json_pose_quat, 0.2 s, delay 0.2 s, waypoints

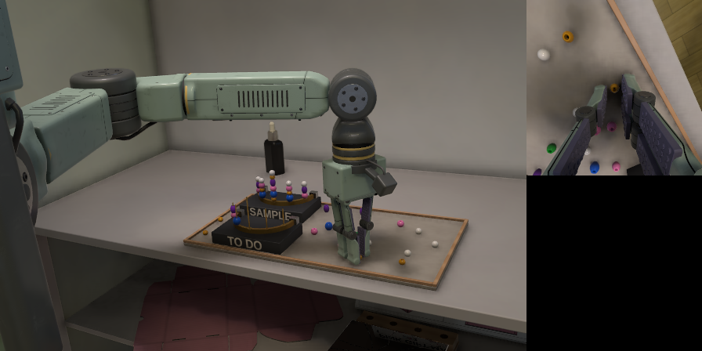R 673 -289 26, 0 0 -100, -70 71 0, 16. Base. Camera -147 -409 431, 90 29 -32, 28 -96 -8
{"arm": {"position": [0.673, -0.289, 0.026], "rotation": [0.001, 0.378, -0.926, -0.002], "gripper": 0.016}, "base": [0.000, 0.000, 0.000]}

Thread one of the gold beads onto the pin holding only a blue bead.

{"arm": {"gripper": 0.008}}
